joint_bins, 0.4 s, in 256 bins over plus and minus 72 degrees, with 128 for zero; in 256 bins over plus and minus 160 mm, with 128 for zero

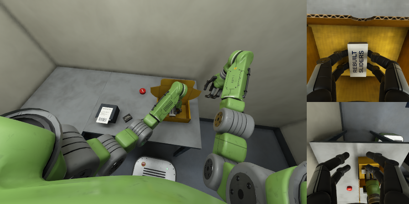R joints 11 16 72 20 134 140 -67, 588 -266 176, -1 14 -99, -100 -8 0, 40, tips 19 -28 147, 18 28 147, -18 28 147, -18 -28 147. L joints -31 15 28 60 135 127 81, 502 -60 18, 1 -1 -100, -8 100 -1, 39, tips 19 27 146, 18 -28 146, -18 -26 147, -18 28 146. Torso joints 769. Base. Head 10 58. Camera 102 11 751, 52 9 -85, 17 -98 0

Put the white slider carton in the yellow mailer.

128 128 128 128 128 128 128 81 128 128 128 128 128 128 128 128 128 128 128 128 128 128 128 128 128 128 128 98 128 141 131 128 113 131 128 112 132 128 143 131 128 128 128 128 128 128
